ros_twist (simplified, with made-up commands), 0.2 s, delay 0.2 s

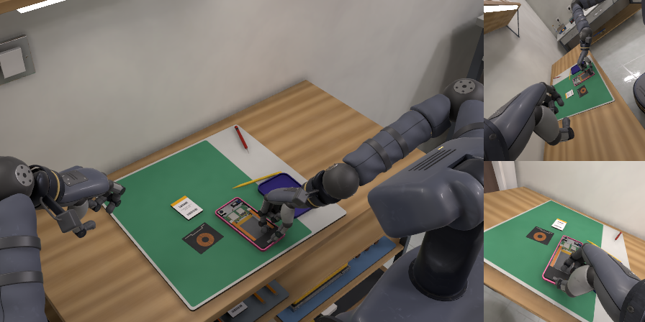R 464 -62 829, -3 34 -94, 99 12 1, 8, tips 16 31 124, 16 62 125, 6 44 74, -10 40 66, -22 39 59. L 500 299 1067, 7 -13 -99, -23 96 -14, 14, tips 17 -26 107, 17 -68 108, 6 -43 74, -10 -40 66, -21 -39 59. Base. Camera -167 533 1796, 59 -47 -66, -61 -79 2

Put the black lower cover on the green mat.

right_twist: {linear: {x: -0.004, y: 0.000, z: -0.006}, angular: {x: 0.00, y: 0.00, z: 0.00}}
right_gripper: {position: 0.002}
right_thumb: {thumb_x: 0.003, thumb_y: 0.021, thumb_z: 0.000}
right_index: {index_x: 0.001, index_y: -0.017, index_z: 0.000}
right_middle: {middle_x: 0.000, middle_y: 0.000, middle_z: 0.000}
right_ring: {ring_x: 0.000, ring_y: 0.000, ring_z: 0.000}
right_little: {little_x: 0.000, little_y: 0.000, little_z: 0.000}
left_twist: {linear: {x: 0.000, y: 0.000, z: 0.000}, angular: {x: 0.00, y: 0.00, z: 0.00}}
left_gripper: {position: 0.015}
left_thumb: {thumb_x: 0.000, thumb_y: 0.000, thumb_z: 0.000}
left_index: {index_x: 0.000, index_y: 0.000, index_z: 0.000}
left_middle: {middle_x: 0.000, middle_y: 0.000, middle_z: 0.000}
left_ring: {ring_x: 0.000, ring_y: 0.000, ring_z: 0.000}
left_little: {little_x: 0.000, little_y: 0.000, little_z: 0.000}
cmd_vel: {linear: {x: 0.000, y: 0.000}, angular: {z: 0.00}}
